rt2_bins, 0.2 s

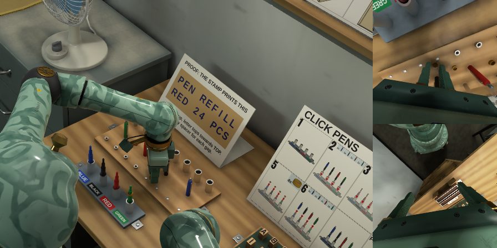R 349 7 243, 0 0 -100, 0 100 0, 110. L 403 505 27, -1 0 -100, 9 100 0, 22. Base. Camera 166 -478 1159, 22 70 -68, 97 -21 10

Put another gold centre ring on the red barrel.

0 128 128 128 128 128 128 0 128 128 127 128 128 128 205 128 128 128
